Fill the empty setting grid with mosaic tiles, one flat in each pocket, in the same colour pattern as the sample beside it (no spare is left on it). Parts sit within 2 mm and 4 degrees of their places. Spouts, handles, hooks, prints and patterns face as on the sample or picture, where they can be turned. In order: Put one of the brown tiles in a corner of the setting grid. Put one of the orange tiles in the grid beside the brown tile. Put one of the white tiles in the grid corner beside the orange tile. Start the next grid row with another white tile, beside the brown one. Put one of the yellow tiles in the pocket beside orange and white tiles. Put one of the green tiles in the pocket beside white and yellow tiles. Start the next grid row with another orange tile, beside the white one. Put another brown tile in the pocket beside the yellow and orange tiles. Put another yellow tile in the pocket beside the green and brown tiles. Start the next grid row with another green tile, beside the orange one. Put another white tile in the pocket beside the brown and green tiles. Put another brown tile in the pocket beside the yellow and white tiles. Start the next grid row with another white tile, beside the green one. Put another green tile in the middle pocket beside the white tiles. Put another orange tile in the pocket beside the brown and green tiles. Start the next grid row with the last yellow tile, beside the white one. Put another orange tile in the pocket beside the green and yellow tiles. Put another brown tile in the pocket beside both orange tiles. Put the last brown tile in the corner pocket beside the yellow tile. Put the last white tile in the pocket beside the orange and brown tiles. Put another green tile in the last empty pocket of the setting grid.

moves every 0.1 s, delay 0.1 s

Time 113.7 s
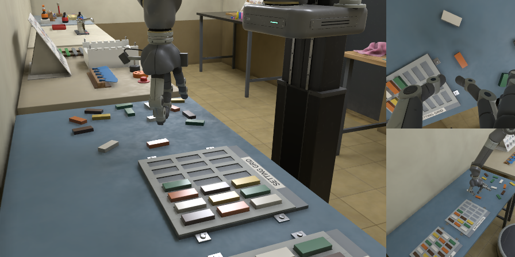C521 R484582478501600500520500598021t500477676i530625657m500521678r470624657e523430515

R490500553501514500500
R490501552501514500500
R490502552501514500500
R490502552501514500500e489496526
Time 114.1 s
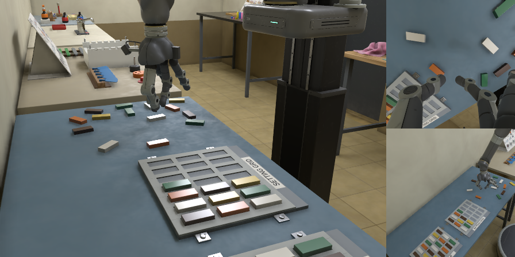C521 R479582501501600500541500591021t500477676i530625657m500521678r470624657e520426525

R490503552501514500500e488498528
R489504553500514500500e488500526
R490505552500514500500e488501525
R490506551501514499500
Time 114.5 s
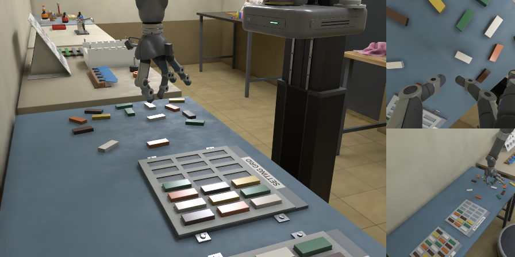C521 R474583528501600500562499579021t500477676i530625657m500521678r470624657e513425540

R490508552501514499500
R490510552500514500500
R490511550500514501500
R491512545501514500500
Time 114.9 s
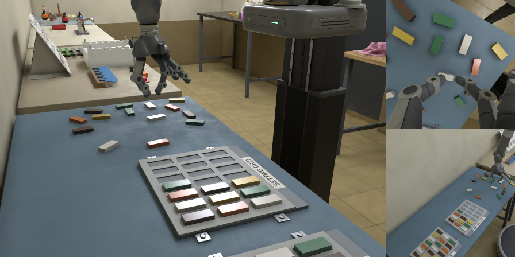C521 R470587551501600500578499563021t500477676i530625657m500521678r470624657e507428552

R493513537501513500500
R495513527501510500500
R496512518500507500500
R498510510500504500500
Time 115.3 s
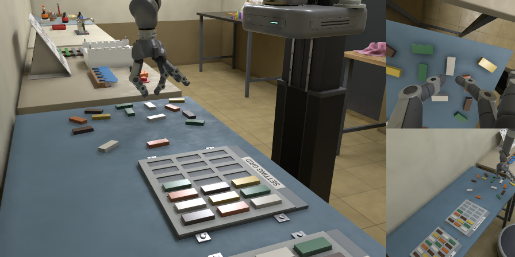C521 R467593566502600501587498549021t500477676i530625657m500521678r470624657e501433559

R499507504
R500504501
hold
hold
